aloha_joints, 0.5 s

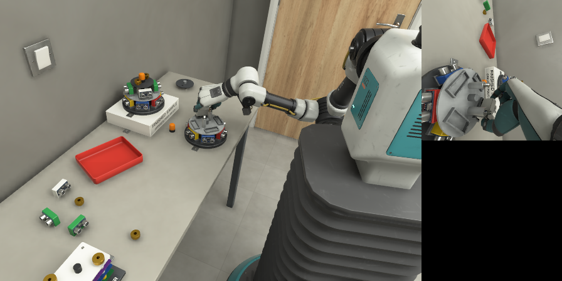R joints -6 28 117 11 -59 -24, 459 -378 96, 31 -48 -82, 88 48 6, 28, tips 15 17 124, 15 75 125, 6 45 62, -10 43 56, -22 42 51. Torso joints 378. Base. Camera 350 601 737, 5 -78 -63, -99 -13 7
[-0.096, 0.494, 2.047, 0.196, -1.026, -0.423, 0.29, 0.015, 0.017, 0.124, 0.015, 0.075, 0.125, 0.006, 0.045, 0.062, -0.010, 0.043, 0.056, -0.022, 0.042, 0.051, 0.378, 0.000, 0.000, 0.000]

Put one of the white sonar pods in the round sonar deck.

[-0.022, 0.572, 2.012, 0.402, -1.160, -0.396, 0.14, 0.016, 0.029, 0.123, 0.016, 0.063, 0.123, 0.006, 0.044, 0.063, -0.011, 0.043, 0.056, -0.021, 0.041, 0.052, 0.378, 0.000, 0.000, 0.000]
